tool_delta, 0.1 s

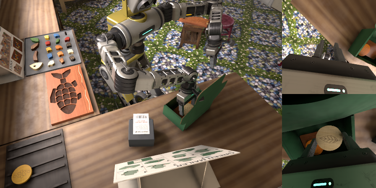R 239 782 562, 14 98 -15, -76 1 -66, 78. L 415 715 824, 21 97 -15, -56 0 -83, 30. Base. Camera 867, 0 77 64, 100 0 0

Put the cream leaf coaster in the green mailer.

R493500539500500500490 L500500500 B500500500
